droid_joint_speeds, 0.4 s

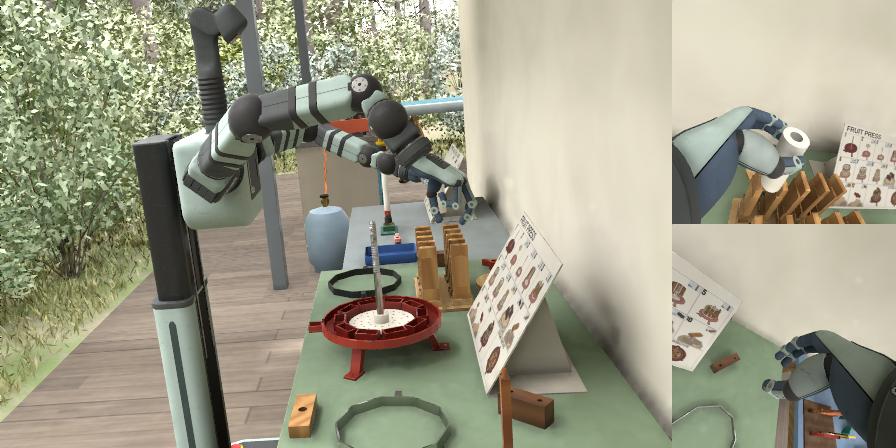R joints 139 50 33 56 56 -19 -60, 573 -548 387, 1 1 -100, 92 -39 0, 30, tips 13 18 105, 20 61 105, 5 61 105, -8 33 56. L joints 102 62 54 96 -11 -5 -10, 610 201 298, 22 -92 -34, -97 -23 1, 28, tips 12 -18 104, 20 -58 105, 5 -59 105, -8 -36 47. Torso joints 754. Base. Camera 466 -1730 686, -8 97 -24, 99 5 -10

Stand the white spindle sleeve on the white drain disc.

[0.00, 0.00, 0.00, 0.01, 0.00, 0.00, 0.00, 0.62, 0.000, 0.000, 0.000, 0.000, 0.000, 0.000, 0.000, 0.000, 0.000, 0.000, 0.000, 0.000, 0.20, -0.28, 0.04, 0.38, 0.13, 0.10, 0.06, 0.83, 0.000, 0.000, 0.000, 0.000, 0.000, 0.000, 0.000, 0.000, 0.000, 0.000, 0.000, 0.000, 0.000, 0.000, 0.000, 0.000]
